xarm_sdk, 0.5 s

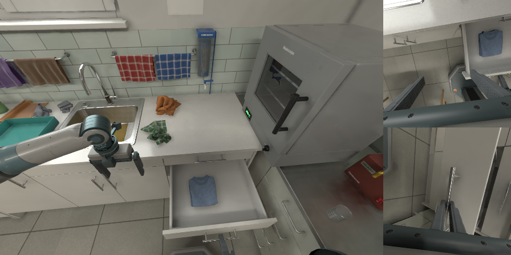R 256 -174 657, 82 0 -57, 57 1 82, 12. L 455 242 1058, 0 0 -100, 0 -100 0, 128. Base. Head -5 45. Camera 135 -7 1628, 70 -6 -71, -9 -100 0
right.set_servo_cartesian([255.7, -173.8, 656.9, 125.0, 0.2, 90.3])
right.set_gripper_position(77)
left.set_servo_cartesian([455.3, 241.9, 1058.1, -180.0, 0.1, 0.0])
left.set_gripper_position(850)
base.move(0.0, 0.0, 0.0)
head.move(-4.9, 45.1)

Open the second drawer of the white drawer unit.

right.set_servo_cartesian([236.8, -172.7, 657.5, 125.4, -0.2, 90.8])
right.set_gripper_position(0)
left.set_servo_cartesian([455.2, 242.0, 1058.1, -180.0, 0.1, 0.0])
base.move(-0.2, 0.0, 0.0)
